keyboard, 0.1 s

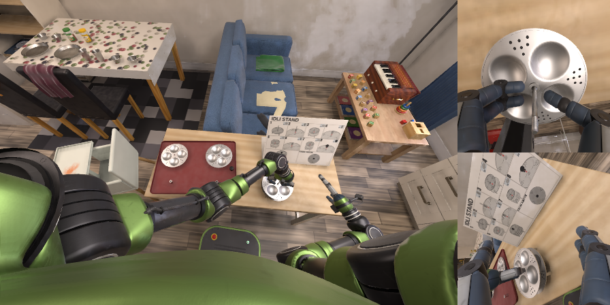R 470 795 250, -8 57 82, 55 71 -44, 126, tips 0 -75 146, 12 74 147, -12 74 147. L 269 891 305, 0 100 0, 92 0 -38, 26, tips 0 23 130, 12 -21 130, -12 -20 131. Base. Camera 971, 0 87 49, 100 0 0

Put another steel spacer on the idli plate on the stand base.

L> a4 r17 i1
